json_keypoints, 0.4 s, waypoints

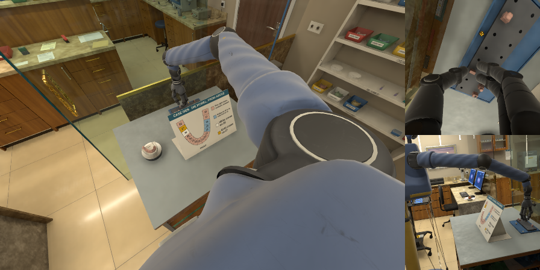R 889 -596 932, -5 2 -100, -98 -21 5, 17, tips 0 -21 177, 15 18 178, -15 19 178. Base. Head -45 52. Camera 113 -62 1733, 43 -43 -79, -71 -71 0
{"arm": {"points": [895.1, -598.5, 1051.9, 906.9, -592.3, 931.2, 870.6, -600.0, 932.9], "thumb": [0.0, -21.0, 177.0], "index": [15.2, 18.3, 178.1], "middle": [-15.2, 19.1, 177.9]}, "base": [0.0, 0.0, 0.000], "head": [-0.787, 0.906]}

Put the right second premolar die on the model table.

{"arm": {"points": [894.6, -598.7, 1041.9, 906.7, -592.5, 921.3, 870.5, -600.2, 922.9], "thumb": [0.0, -21.0, 176.5], "index": [15.2, 18.7, 178.3], "middle": [-15.2, 19.6, 178.3]}}
